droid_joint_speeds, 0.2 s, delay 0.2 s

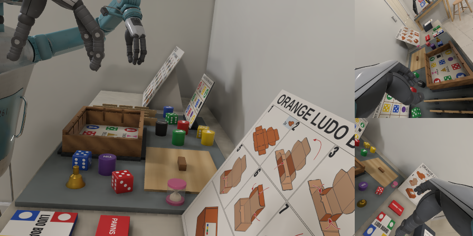R joints 36 101 31 112 104 -96 28, 419 -414 289, 0 0 -100, 100 0 0, 96, tips 15 -12 123, 21 106 124, 4 106 125. L joints 126 54 -72 105 113 -81 -4, 507 182 236, 1 0 -100, -47 88 0, 28, tips 15 -23 125, 21 -66 126, 4 -67 126. Torso joints 127. Base. Camera 557 -915 347, 10 96 -26, 99 -8 10

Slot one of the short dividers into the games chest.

[-0.01, 0.01, 0.00, 0.00, 0.00, 0.01, 0.00, 0.00, 0.000, 0.000, 0.000, 0.000, 0.000, 0.000, 0.000, 0.000, 0.000, -0.33, 0.11, 0.10, -0.08, 0.32, -0.22, -1.02, 0.85, 0.000, 0.015, 0.000, 0.000, -0.001, 0.000, 0.000, -0.006, 0.000, 0.000, 0.000, 0.000, 0.00]
